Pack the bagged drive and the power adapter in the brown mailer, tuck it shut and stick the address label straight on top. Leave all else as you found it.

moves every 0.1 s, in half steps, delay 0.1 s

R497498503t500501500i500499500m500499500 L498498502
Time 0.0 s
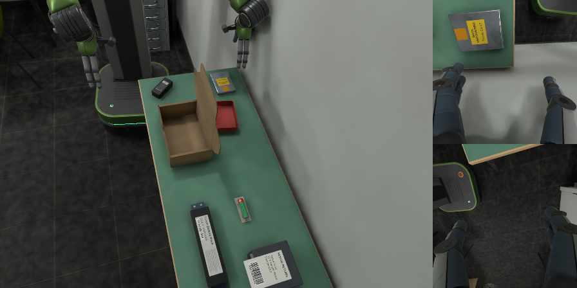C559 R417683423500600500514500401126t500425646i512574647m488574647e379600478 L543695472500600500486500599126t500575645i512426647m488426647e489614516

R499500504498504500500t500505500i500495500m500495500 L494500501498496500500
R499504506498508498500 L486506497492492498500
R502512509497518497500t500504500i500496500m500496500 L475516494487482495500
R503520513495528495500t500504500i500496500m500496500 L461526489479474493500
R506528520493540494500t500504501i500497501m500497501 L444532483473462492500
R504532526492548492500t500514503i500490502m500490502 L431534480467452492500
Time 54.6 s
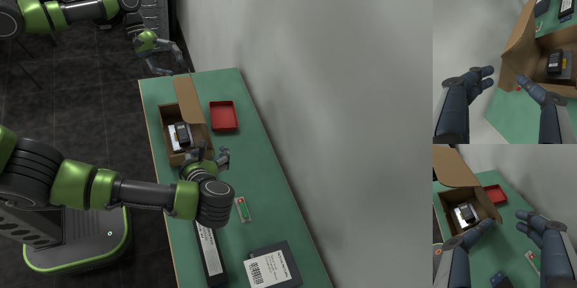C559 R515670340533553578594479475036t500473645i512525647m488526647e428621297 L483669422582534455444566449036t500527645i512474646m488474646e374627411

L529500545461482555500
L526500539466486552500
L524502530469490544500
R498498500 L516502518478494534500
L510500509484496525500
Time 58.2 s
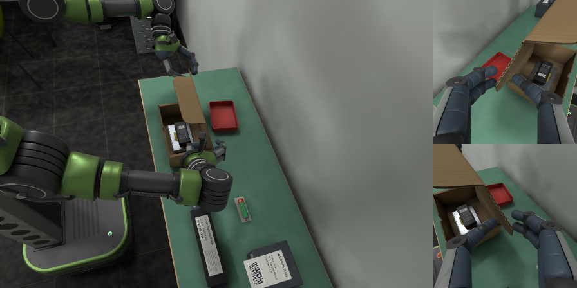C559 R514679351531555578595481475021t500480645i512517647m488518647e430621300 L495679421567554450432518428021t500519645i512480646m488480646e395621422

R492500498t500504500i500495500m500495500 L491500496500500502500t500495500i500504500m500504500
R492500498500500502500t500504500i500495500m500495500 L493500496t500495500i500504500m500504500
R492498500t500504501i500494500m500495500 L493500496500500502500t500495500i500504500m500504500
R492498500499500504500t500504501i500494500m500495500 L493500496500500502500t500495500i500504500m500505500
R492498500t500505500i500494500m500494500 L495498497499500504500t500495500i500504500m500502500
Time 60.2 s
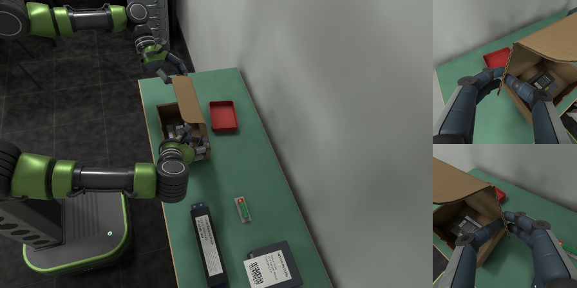C559 R506680354558556559575491434000t500492644i512505645m488508646e402627300 L489680414580557480471508405000t500505643i512492646m488489646e371627408

R483500521505546505500 L496498474494454501500
R485498521505548505500 L496498472494452501500
R487498522505548505500 L498498473494452501500
R487500522505546505500i500487494m500489495 L500500473492454500500
R487500522507546504500 L500500473492456500500
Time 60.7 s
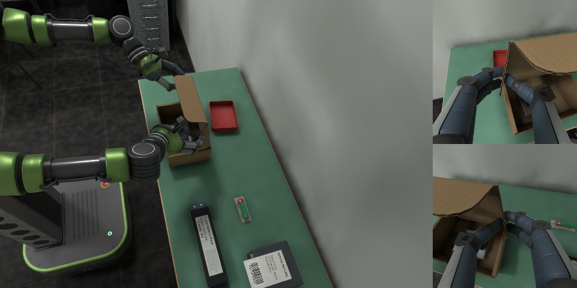C559 R504680357573558537548497412000t500492644i512505645m488507646e390627298 L489680410582558507506504400000t500505643i512492646m488490645e360627404

R483504519508544500500 L496504474493458496500
R481508518510540494500 L492508473494462490500t500490495i500517492m500507497
R475514513511530488500 L483516474498470483500
R472522508512520482500 L479522477499478477500
R471528500509510477500 L473528482503490476500
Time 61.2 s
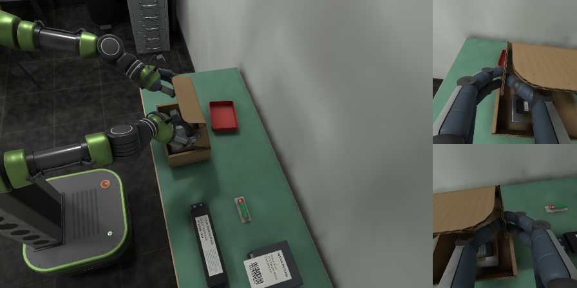C559 R500681360583553519520503402000t500491644i512506645m488507646e385626293 L488681405580553528534498406000t500506643i512491646m488490645e354627406

R471532493508504475500 L470532487506498475500
R473536492506498473500 L469536491510504476500
R474540490504494472500 L471542493510506476500
R478542489504492472500 L474544496510508476500
R480542489504494472500 L476546497510508474500
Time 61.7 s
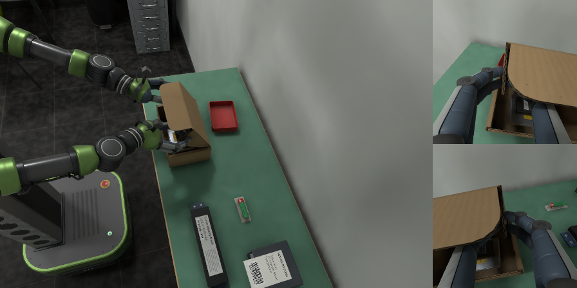C559 R494688359591535520520505402000t500491644i512506645m488506645e383626292 L482687403588536531534495406000t500506643i512491646m488491645e352626406

R485540493504494474500 L482542496510506476500
R487538495503496478500 L486540497509502479500
R493528496504498484500 L490532498505502485500
R494522499502500490500i500485494 L494524499504500491500
R498512500501500494500 L498514498
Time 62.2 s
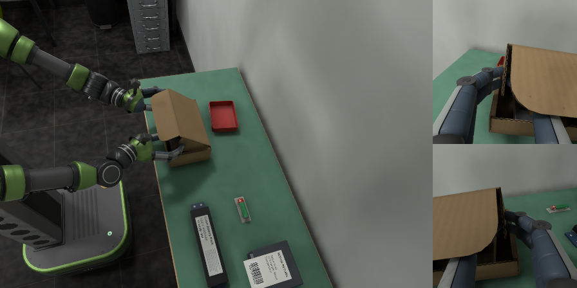C559 R491695357595519524524504403000t500491644i512506645m488507646e387627295 L478695403594519529531495405000t500506643i512492646m488490645e357627406

R498506502 L498508498
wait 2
Lt500490495i500515493m500505498
Lt500495498i500507497m500502499
Lt500501500i500500501m500499500
Lt500502500i500499500m500498500
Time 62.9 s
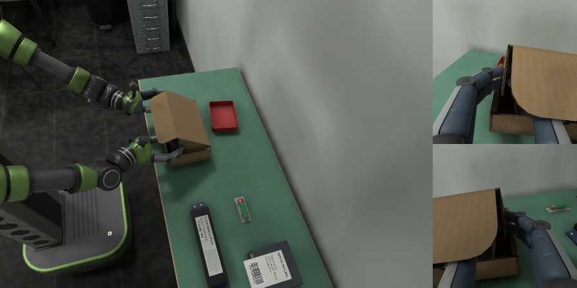C559 R491696357596517524524504403000t500491644i512505646m488507646e388627295 L477696403594517530531496405000t500506644i512491646m488490645e358627406

Lt500503500i500498500m500498500
Lt500504500i500497499m500497500
Li500497499m500497500
hold
L500500500
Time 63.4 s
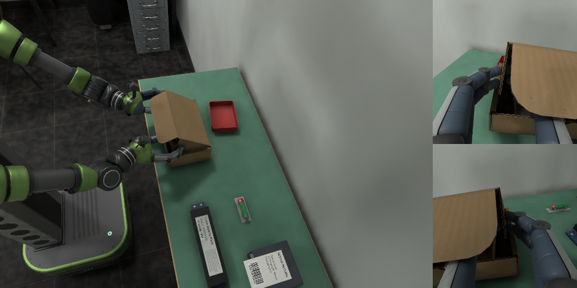C559 R491696357596517524524505403000t500491644i512505645m488507646e388627295 L478696402594518530531496405009t500511644i512486646m488485646e358627406

R500502502 Lt500502500
Ri500485493m500491496 Lt500504501i500499501m500501500
L492500498t500504501i500498501m500500501
L484500496t500503501
L469500493
L456502488t500501501
L443502489t500501501
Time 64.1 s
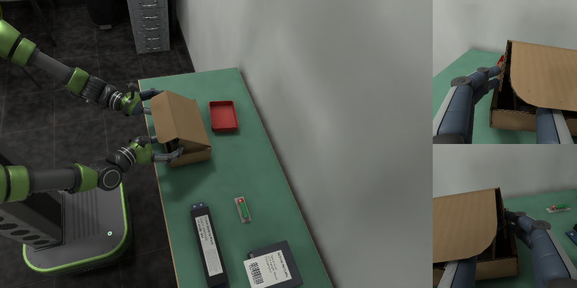C559 R491696357596517524524505403000t500491644i512505645m488507646e388627295 L475696402594518530531496405014t500516645i512485646m488485647e354627407

L436502492
L433502507t500501500m500499500
L433500524
L440494546
L452486559497502503500
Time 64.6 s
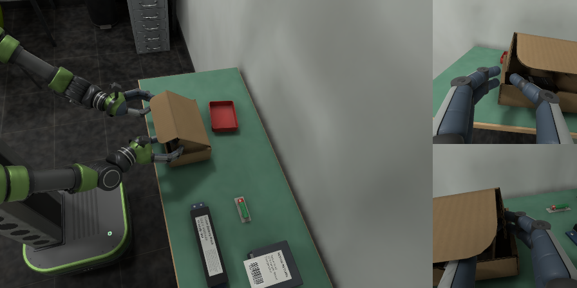C559 R491696357596517524524505403000t500491644i512505645m488507646e388627295 L461697403594518530531496405016t500517646i512485646m488484647e343625407

L470474561496504509500
L488460553492504517500
Rt500511495i500484492 L512442540491504523500
L531428526490504526500
L550418513491504529500
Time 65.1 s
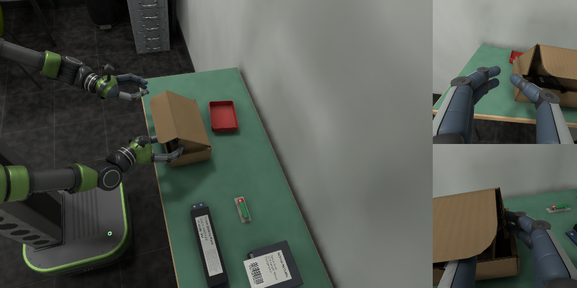C559 R491696357596517524524505403000t500491644i512505645m488507646e388627295 L457689413592529526529494404016t500517646i512485646m488484647e334622396

L565416502491504531500
L578420491491504533500
L589432477491504533500
L597450463492504535500
L602468447492502537500
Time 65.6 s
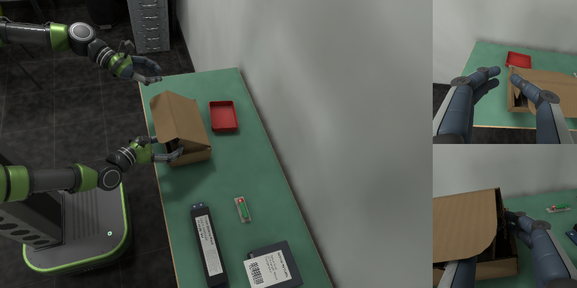C559 R491696357596517524524505403000t500491644i512505645m488507646e388627295 L473673412584551520527494404016t500517646i512485646m488484647e342624401

L603488435491502539500
L601506427491500539500
L594522419493500539500
L587534413493498541500
L572542416493498541500
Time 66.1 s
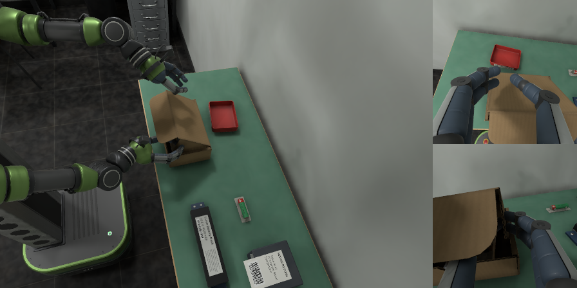C559 R491696357596517524524505403000t500491644i512505645m488506646e388627295 L495673397566573516527497404016t500517646i512485646m488484647e370627405

L557546423493498539500
L533546438494500534500
L511544453496500526500
L492540472
L483532484
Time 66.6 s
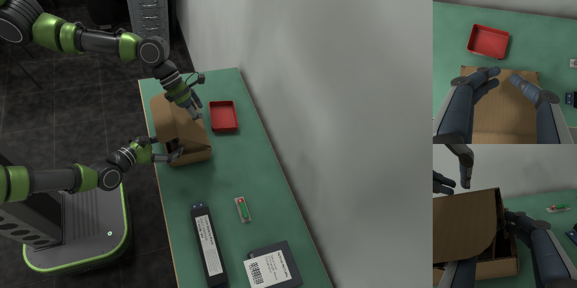C559 R491696357596517524524505403000t500491644i512505645m488506646e388627295 L504682383546588514529500404016t500517646i512485646m488484647e388625403

L483522494498500502500
L486514499
L492508500
hold
hold
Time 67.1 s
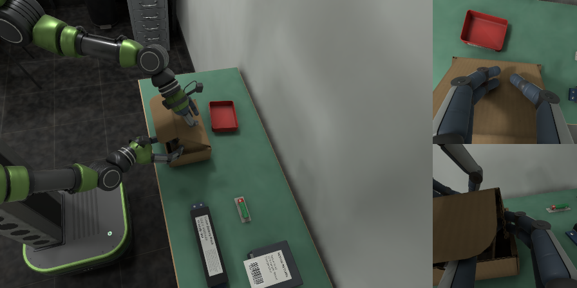C559 R491696357596517524524505403000t500491644i512505645m488506646e388627295 L501688381543589513529500404016t500517646i512485646m488484647e387625402

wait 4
L497498503
hold
hold
hold
R498498502500500500500t500511495i500484491m500492496
hold
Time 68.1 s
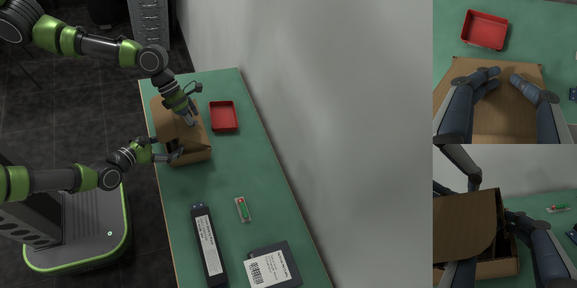C559 R491696357596517524524505403000t500491644i512505645m488506646e388627295 L501688381543589513529500404016t500517646i512485646m488484647e387625403

hold
R498500502
hold
R498498502500500500500
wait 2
R498500502
Rt500510496i500485493m500492497
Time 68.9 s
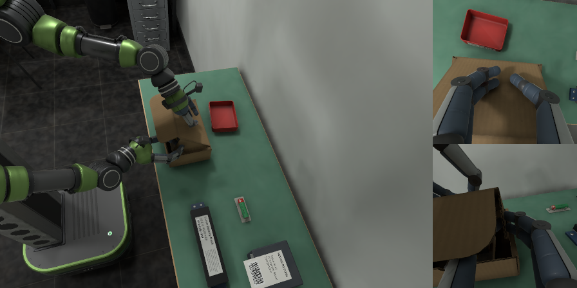C559 R491695357596517524523505403000t500490644i512505645m488507646e388627295 L501688381543589513529500404016t500517646i512485646m488484647e387625403

Rt500504498i500493497m500497499
Rt500499500i500501500m500501500
Rt500498500i500502500m500502500
Rt500497500i500503500m500503500
Rt500496500i500503500m500503500
Rt500496500i500506500m500506500
Rt500497501i500507501m500506500
Rt500497501 L498500500
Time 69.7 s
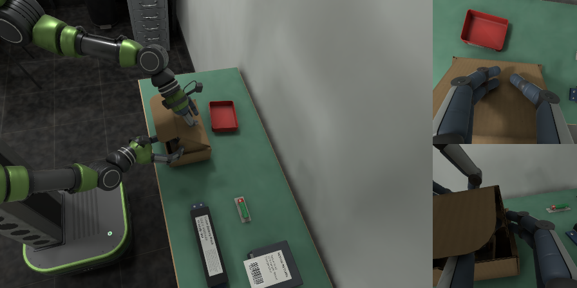C559 R491696357596517524524505403010t500485645i512512646m488513646e388627295 L501688381543589513529500404016t500517646i512485646m488484647e387625403

Rm500502501
hold
R498500500
R500504502498500500500 Lm500501500
R494504501
R486502497
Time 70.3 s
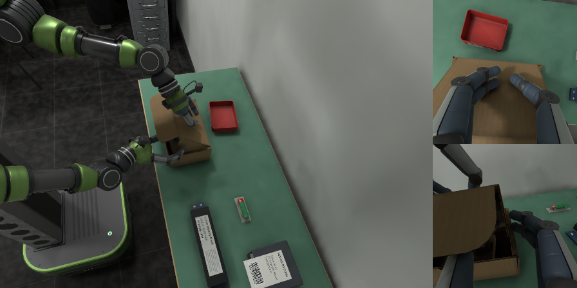C559 R491696357596517524524505403016t500483645i512516646m488516647e388627295 L501688381543589513529500404016t500517646i512485646m488484647e387625403

R471502491
R459500489
R446500484
R438502476
R438500467500498500500
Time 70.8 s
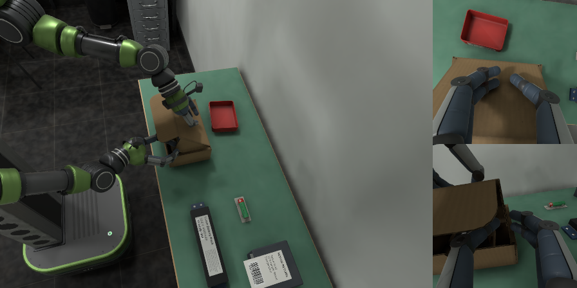C559 R483697355596517524524504403016t500483645i512516646m488516647e382626291 L501688381543589513529500404016t500517646i512485646m488484647e387625403

R442498458
R443486460497492503500
R444474467495488505500
R446458494492480508500
R448442523491476510500
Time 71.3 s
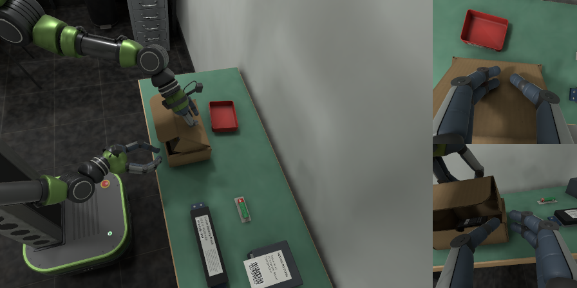C559 R471694347594520528528503404016t500483645i512516646m488516647e368622285 L501688381543589513529500404016t500517646i512485646m488484647e387625403

R459430554491472514500
R471424575491470514500
R490428590491470514500
R505434597491470512500
R519446599491472512500
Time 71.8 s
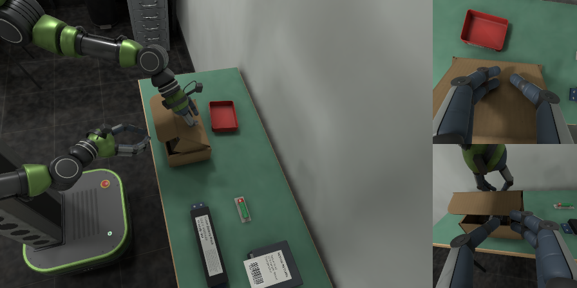C559 R464680361583532545548500412016t500483645i512516646m488516647e365620278 L501688381543589513529500404016t500517646i512485646m488484647e387625403

R524458592493474513500
R524472573493480511500
R519482552494484507500
R510490529
hold
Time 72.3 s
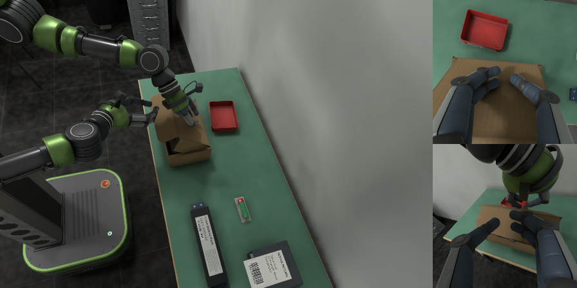C559 R469673378572540556561500421016t500483645i512516646m488516647e374623283 L501688381543589513529500404016t500517646i512485646m488484647e387625403

Lm500500499
hold
hold
R498502502 Lm500499500
R498506502
R498512502 L498498500m500499501
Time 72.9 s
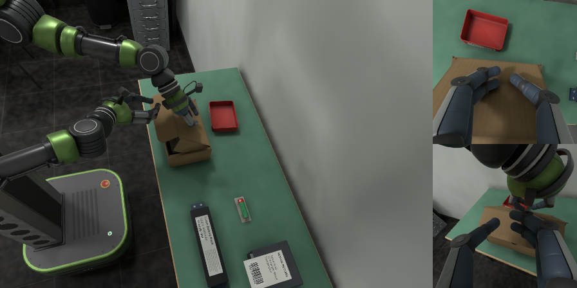C559 R469672379572540557562500422016t500483645i512516646m488516647e375624283 L501688381543589513529500404016t500517646i512485646m488484646e387625403

R498518500
R498524500
R498528500
R498530500
R498530500
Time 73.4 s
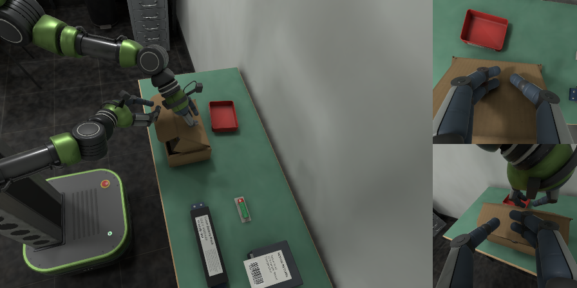C559 R469677379572540557562500421016t500483645i512516646m488516647e376624284 L501688381543589513529500404016t500517646i512485646m488484646e387625403

R502530500
R503528503
R507528504m500500499
R509528504 L496500499
R515526505
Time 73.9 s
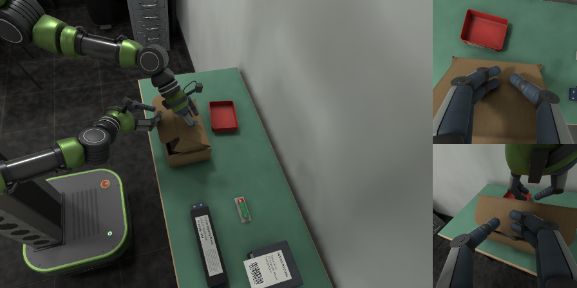C559 R470684379572540557562500421015t500483645i512516646m488515646e379625287 L501688381543589513529500404016t500517646i512485646m488484646e387625403

R517522506 L494502499
R517520506m500501501
R515518505
R511514505 L496502501
R508508502 L496502499
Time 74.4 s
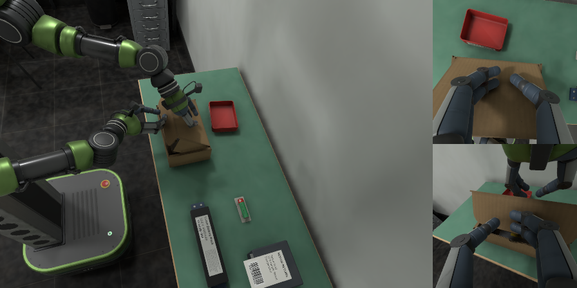C559 R474689380572540557562500422015t500483645i512516646m488515646e383626290 L501688381544589513529500404016t500517646i512485646m488484647e387625403

R504504501m500502501
Lm500500501
Ri500502501
Rm500503501
Ri500503502
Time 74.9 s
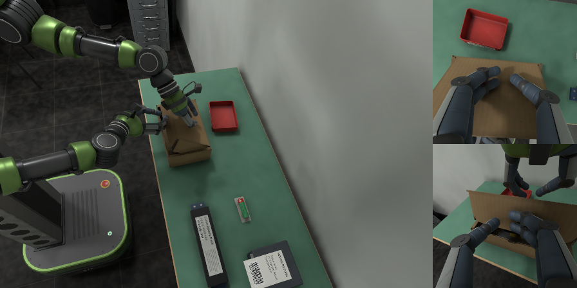C559 R474689380572540557562500421014t500483645i512514646m488515646e383626291 L500688381544589513529500404016t500517646i512485646m488484647e387625402

hold
R502500502i500504502m500503501
R502502502 L496502501
R502504502 L494504501m500500499
R503508503i500505502
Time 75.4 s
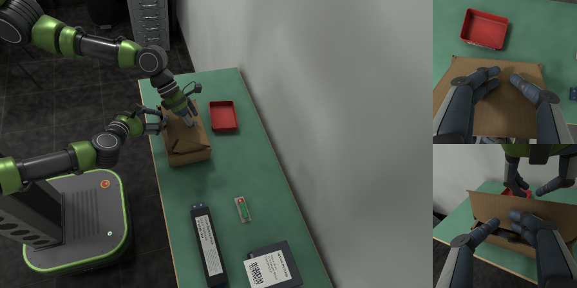C559 R474690380572540557562500421015t500483645i512514646m488517647e383626291 L500688381544589513529500404016t500517646i512485646m488484647e387625403

R503510503m500501500 L492506498
R503514503i500506502m500499499 L490508498
R502514502 L488510497
R499514504i500507503 L486512497
R497514503i500508503 L486512497
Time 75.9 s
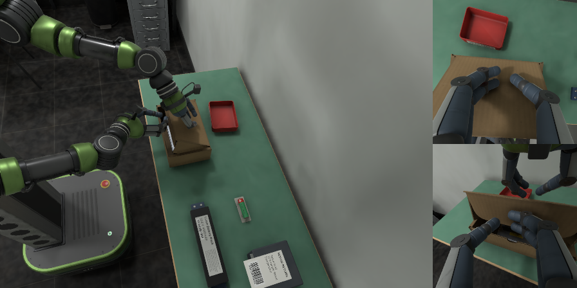C559 R475692380572540557562500421015t500483645i512514645m488517646e385626292 L500689381544589513529500404016t500517646i512485646m488484646e386625403

R495512503 L484514496m500500501
R496510501i500508503 L484514496
R494508501i500508503 L484516496
R492508498i500508503 L484518496
R492504498i500508503 L484518496
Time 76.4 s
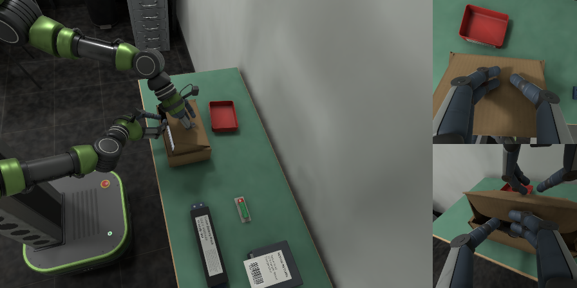C559 R473695380572541557562500421016t500483645i512515646m488516646e385626292 L499691380545589513529500404015t500517646i512485646m488485646e385625403

R494502499i500508503 L484518496m500499501
R496500499502500500500 L487516495
Lm500498501
hold
Ri500507502 L488512497
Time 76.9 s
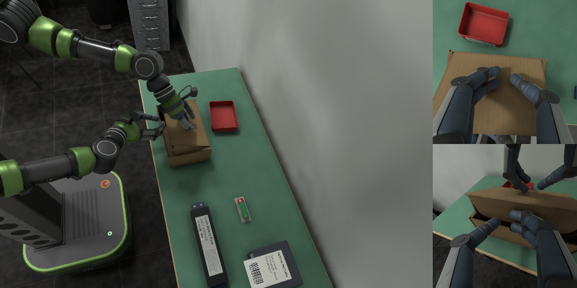C559 R471697380571541557562501422016t500483645i512516647m488516646e384626291 L498692380545588513528500404016t500517646i512485646m488484646e384625403

hold
hold
R498494502i500507501
R492494498 Lm500498501
R482492496
R475492492 L488512497
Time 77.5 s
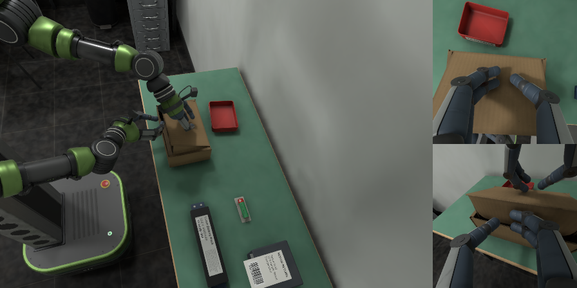C559 R470696379571541557562501422016t500483645i512517646m488516646e383626290 L498692380544589513528500404016t500517646i512485646m488484647e384625403

R469492493 L486510497
R465494492i500499500 L486510497
R469496493i500495499 L482510496
R477496495i500494499 L479512495
Ri500496499 L475514494
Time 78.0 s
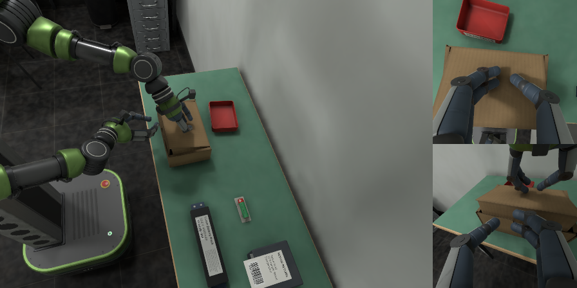C559 R464695378572540557562500421018t500483645i512519647m488516646e380625286 L496694379544589513529500404016t500517646i512485646m488484647e383626403

R494498499 L475516494
L475516492
L477516493
L477516495
L479514495
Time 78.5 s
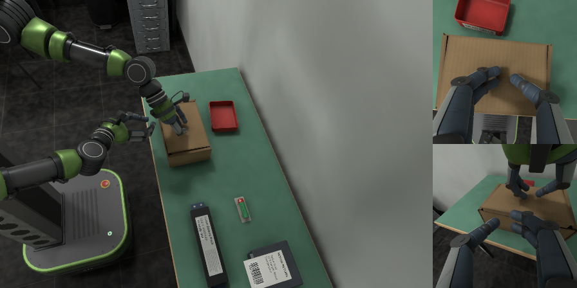C559 R463695377572540557562501422016t500483645i512517647m488516646e379625286 L491697378544589513529500404016t500517646i512485646m488484647e379626403

L482512496
hold
Lm500499500
L496502499
hold
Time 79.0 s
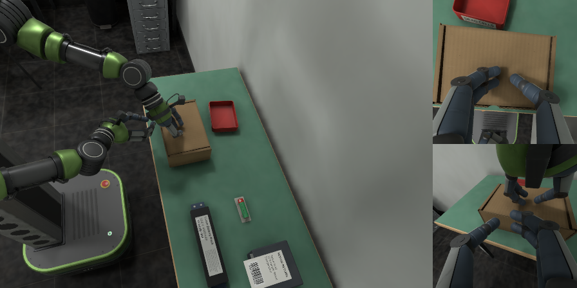C559 R464695378572540557562501422016t500483645i512517647m488516646e379625286 L489699377543589513529500404016t500517646i512485646m488484646e378626403

hold
R503498488497498497500t500497500i500502500m500503500 L496494499t500507500i500492500m500491500
R510498474493498494500 L498486502m500490500
R521496452486498489500i500502500 L499470506500500500500i500494500m500491500
R530496431481498485500 L500456516500500502500m500498500
R541494409476496480500 L500446535499500506500m500501500
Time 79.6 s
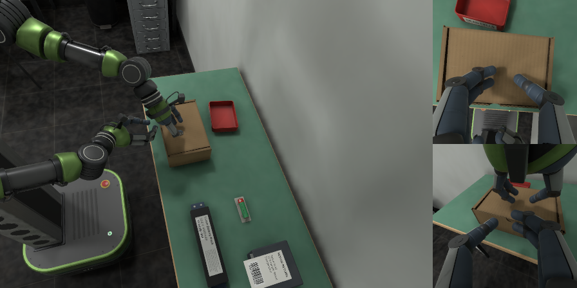C559 R467695371573540555563492423021t500480645i512519647m488519646e376624287 L489695378543589513529500404031t500524646i512477647m488475646e376627404

R551496395472496477500 L504444556498500508500m500502500
R556498388470496477500 L506450581498500510500m500502500
R561500387468496476500 L506458600497500512500
R563502387468496478500 L507464612497500512500
R565504388466496478500 L504466616497498512500
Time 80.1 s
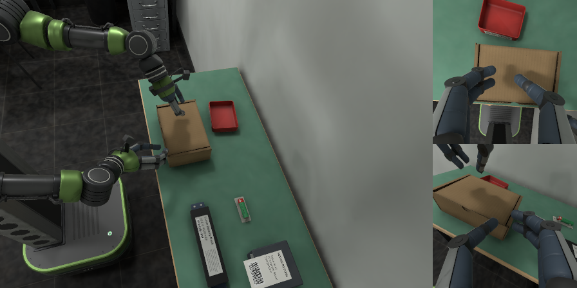C559 R479694347578539550562465430022t500480645i512519647m488519646e372624296 L490685396537592511528500404030t500524646i512477647m488477646e378626406

R563506387466496478500 L502470607497498512500
R561508387466496478500 L501474593498500510500
R561506387468496478500 L501480570498500508500
R561506385468496480500 L499486549
R561506385466496480500 L500492527
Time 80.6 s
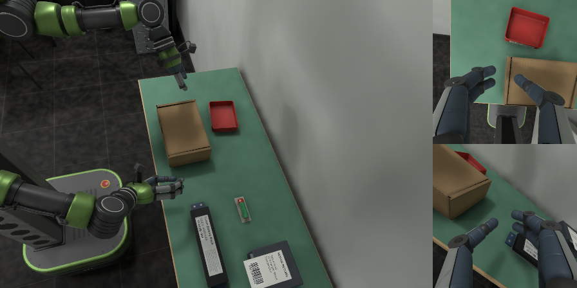C559 R493696322582537544557440444022t500480645i512519647m488519646e381626302 L490680415530595509529499404030t500524646i512477647m488477646e383625409

R561506385466498480500 L498496510502500502500
R561506385466498480500
R561506385466498480500
R561506387466498480500
R561506387463498481500
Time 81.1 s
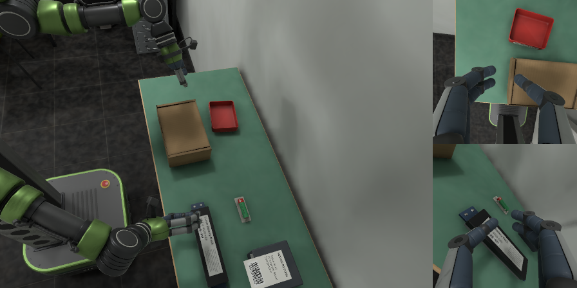C559 R507698297586534537548420463022t500480645i512519647m488519646e395627300 L490679416529595509529500404030t500524646i512477647m488477646e384625410

R562506389463498481500
R564504389463496481500
R569506395461496481500
R572508399461498481500
R572512416463498483500
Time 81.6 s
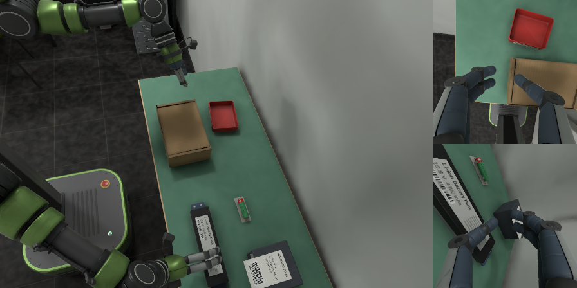C559 R522699273590530531535407488022t500480645i512519647m488519646e411626291 L490679416529595509529500404030t500524646i512477647m488477646e384625410

R566512433467498484500
R555508457472498487500
R539506474479500491500
R521502490
R507500497
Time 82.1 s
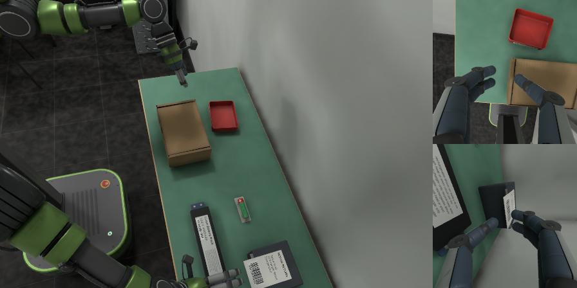C559 R534702263592528527527404507022t500480645i512519647m488519646e423622284 L490679416529595509529500404030t500524646i512477647m488477646e384625410

hold
hold
R502498502
R505500503
R511502507
R515502507498502500500
